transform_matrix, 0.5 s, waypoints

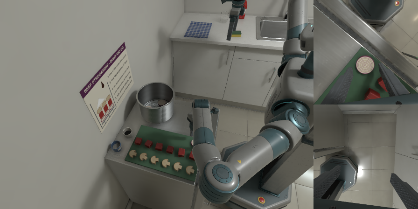R 450 -354 343, 0 0 -100, 0 -100 0, 128. L 418 319 64, 0 0 -100, -85 53 0, 66. Base. Camera 283 869 939, 38 -57 -73, -88 -47 -9
right matrix: 1.000 -0.002 -0.001 0.450 -0.002 -1.000 0.000 -0.354 -0.001 0.000 -1.000 0.343; gripper: 0.128
left matrix: -0.535 -0.845 -0.003 0.418 -0.845 0.535 -0.001 0.319 0.003 0.002 -1.000 0.064; gripper: 0.066
base: 0.000 0.000 0.000

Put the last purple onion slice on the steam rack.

right matrix: 1.000 -0.002 0.000 0.450 -0.002 -1.000 0.000 -0.354 0.000 0.000 -1.000 0.343
left matrix: -0.534 -0.845 0.001 0.419 -0.845 0.534 0.004 0.318 -0.004 0.002 -1.000 0.026
